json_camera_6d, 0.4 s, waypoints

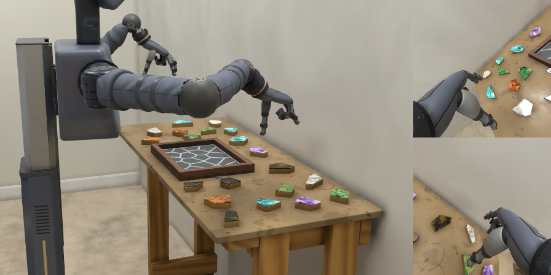R 220 -34 1718, 18 94 30, 90 -28 33, 72, tips 15 -12 123, 15 105 124, 6 44 74, -10 40 66, -21 39 59. L -187 -255 2275, -1 96 28, -97 6 -25, 96, tips 15 12 123, 24 -105 124, 6 -106 125, -10 -40 66, -21 -39 59. Base. Camera 623, 1 -96 -28
{"right": {"position": [0.220, -0.034, 1.718], "rotation": [-0.392, -0.208, 0.896, 0.902, -0.276, 0.331], "gripper": 0.072, "thumb": [0.015, -0.012, 0.123], "index": [0.015, 0.105, 0.124], "middle": [0.006, 0.044, 0.074], "ring": [-0.010, 0.040, 0.066], "little": [-0.021, 0.039, 0.059]}, "left": {"position": [-0.187, -0.255, 2.275], "rotation": [0.253, 0.271, -0.929, -0.967, 0.056, -0.247], "gripper": 0.096, "thumb": [0.015, 0.012, 0.123], "index": [0.024, -0.105, 0.124], "middle": [0.006, -0.106, 0.125], "ring": [-0.010, -0.040, 0.066], "little": [-0.021, -0.039, 0.059]}, "base": [0.000, 0.000, 0.000]}

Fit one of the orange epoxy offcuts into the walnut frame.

{"right": {"position": [0.194, 0.004, 1.690], "rotation": [-0.224, -0.268, 0.937, 0.975, -0.054, 0.218], "gripper": 0.072, "thumb": [0.015, -0.012, 0.123], "index": [0.015, 0.106, 0.124], "middle": [0.006, 0.044, 0.075], "ring": [-0.010, 0.041, 0.066], "little": [-0.021, 0.039, 0.060]}, "left": {"position": [-0.187, -0.255, 2.275], "rotation": [0.253, 0.271, -0.929, -0.967, 0.057, -0.247], "gripper": 0.096, "thumb": [0.015, 0.012, 0.123], "index": [0.024, -0.106, 0.124], "middle": [0.005, -0.106, 0.125], "ring": [-0.010, -0.040, 0.066], "little": [-0.021, -0.039, 0.059]}, "base": [0.000, 0.000, -0.001]}
